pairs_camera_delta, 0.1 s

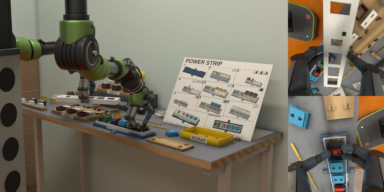R -11 117 1603, 6 98 16, -70 16 -69, 23, tips 0 -20 129, 12 20 131, -12 20 131. L -238 6 1799, 0 98 18, 25 -17 95, 51, tips 0 33 145, 12 -35 146, -12 -35 146. Base. Camera 444, 0 -98 -18

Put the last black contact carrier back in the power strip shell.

R: position x=-1 y=+1 z=+1 rotation rx=+0.2 ry=+0.0 rz=+0.3 grip=-15 thumb thumb_x=+0 thumb_y=+5 thumb_z=-2 index index_x=+0 index_y=-3 index_z=-2 middle middle_x=+0 middle_y=-4 middle_z=-1 | L: position x=+0 y=+0 z=+0 grip=-15 thumb thumb_x=+0 thumb_y=-34 thumb_z=-14 index index_x=+0 index_y=+30 index_z=-8 middle middle_x=+0 middle_y=+29 middle_z=-7 | base forward=+0 left=+0 turn_left=+0.0
